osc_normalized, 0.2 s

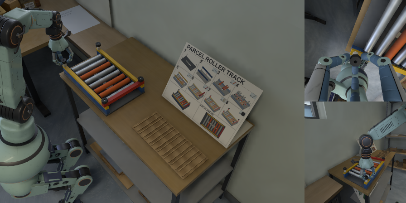R 238 258 98, 0 0 -100, 17 -99 0, 29, tips 0 -23 146, 21 12 147, -17 10 145. Base. Camera 155 -1009 1108, 28 60 -75, 90 -43 0

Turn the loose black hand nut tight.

[0.007, -0.002, 0.001, 0.005, -0.003, 0.710, 0.45, 0.000, -0.021, 0.001, 0.010, 0.007, 0.001, -0.024, 0.014, 0.007, 0.000, 0.000, 0.000]
